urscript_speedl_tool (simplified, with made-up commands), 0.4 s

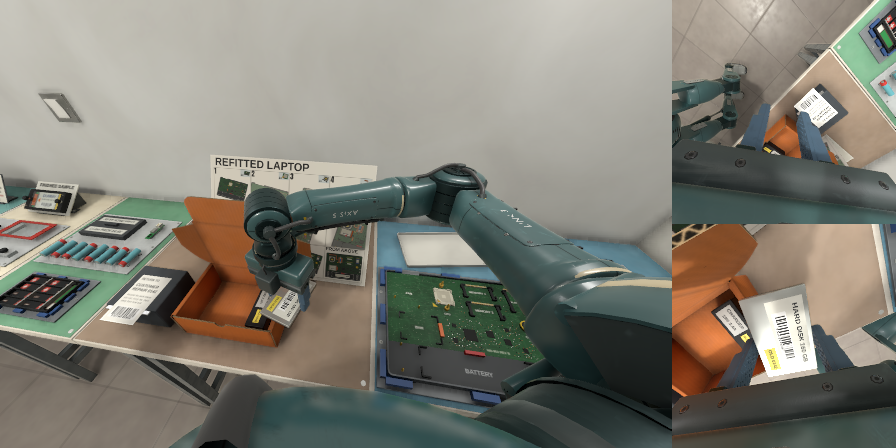R -96 404 252, 1 100 0, 91 0 -42, 66. L -464 232 141, 0 100 1, -36 -1 93, 34. Base. Head -20 40. Camera 521, 0 64 77, 100 0 0

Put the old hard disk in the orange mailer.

right: speedl(in_tool([-0.055, -0.237, 0.007, -0.01, 0.00, -0.41]), a=5)
right: rq_move(124)
left: speedl(in_tool([0.000, 0.000, 0.000, 0.00, 0.00, 0.00]), a=5)
left: rq_move(175)
set_base([0.000, 0.000, 0.000])
set_head([0.00, 0.00])
